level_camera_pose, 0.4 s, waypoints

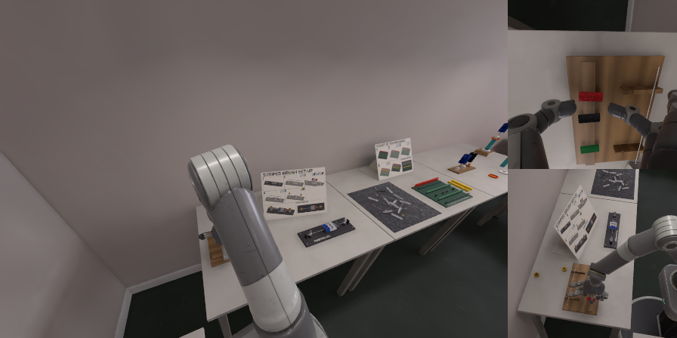R -144 789 495, -2 100 7, -29 -7 96, 50, tips 0 -38 160, 30 124 157, 0 35 161, -30 125 157. Camera 849, 0 55 84, 100 0 0
R464697374498600507471493596050t500500500i500500500m500500500r500500500

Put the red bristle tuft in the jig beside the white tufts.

R463705374498600507472493596050t500499499
